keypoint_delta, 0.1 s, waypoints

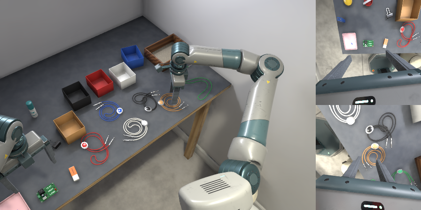R 132 972 808, 0 100 0, -10 0 100, 57. L -345 856 364, 0 100 0, 66 0 75, 128. Camera 1056, 5 79 61, 100 -6 0

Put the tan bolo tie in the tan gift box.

R495505496484500504517501494 L501500500499500501499501501
